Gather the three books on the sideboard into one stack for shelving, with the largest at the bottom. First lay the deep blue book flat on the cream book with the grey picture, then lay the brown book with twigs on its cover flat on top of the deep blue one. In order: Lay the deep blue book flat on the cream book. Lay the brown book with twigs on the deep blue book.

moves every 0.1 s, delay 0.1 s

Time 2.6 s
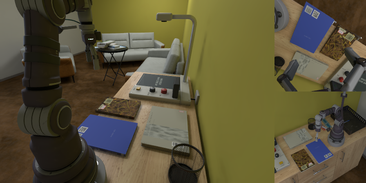C528 R461535371500600500451500587092e459495324

hold
R503499496501498501500
R508497490502495503500
R513496485504492505500
R514496483504491505495
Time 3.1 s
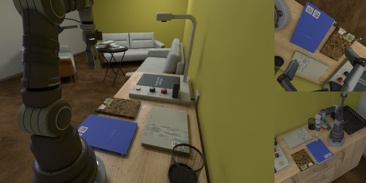C528 R462535369498600501448498585092e460494322

R514496483504492504500
R513496484503492504500
R512496485502493504500
R512496485502493505500
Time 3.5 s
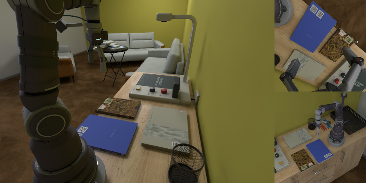C528 R467533364492600506440491579087e463493315

R514496481503491505500
R519497473504487507500
R520502466504483506493
R514512462502480503500
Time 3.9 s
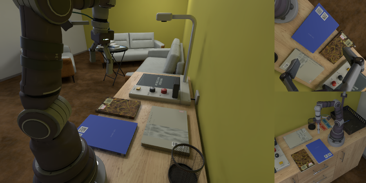C528 R472532357485599508432484571087e467493312

R503522465499481499490
R491529474496486495500
R484531484495492492500e433505525
R480532491496495490500e434513523
